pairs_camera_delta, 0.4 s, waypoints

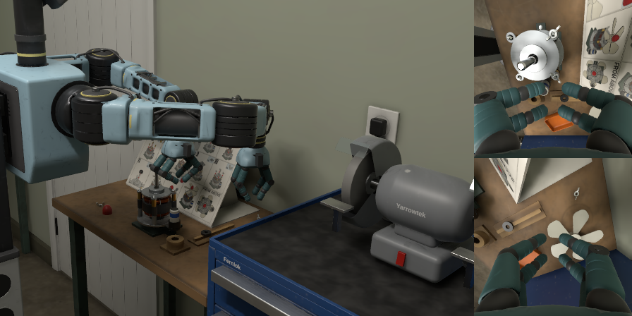R 38 93 1547, -4 95 32, 95 -7 31, 18, tips 19 -17 131, 19 17 131, -19 17 131, -19 -17 131. L -162 68 1559, -9 94 32, 77 -14 62, 19, tips 19 18 109, 19 -17 109, -19 -15 109, -19 15 108. Base. Camera 705, 3 -95 -32

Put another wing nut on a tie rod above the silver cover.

R: position x=-1 y=+0 z=+0 grip=+1 thumb thumb_x=+0 thumb_y=+0 thumb_z=+0 index index_x=+0 index_y=+0 index_z=+0 middle middle_x=+0 middle_y=+0 middle_z=+0 ring ring_x=+0 ring_y=+0 ring_z=+0 | L: position x=-121 y=-63 z=+49 rotation rx=+0.9 ry=-22.0 rz=-8.7 grip=-3 thumb thumb_x=+0 thumb_y=-1 thumb_z=+1 index index_x=+0 index_y=+1 index_z=+0 middle middle_x=+0 middle_y=-1 middle_z=+0 ring ring_x=+0 ring_y=+0 ring_z=-1 | base forward=+0 left=+0 turn_left=+0.0
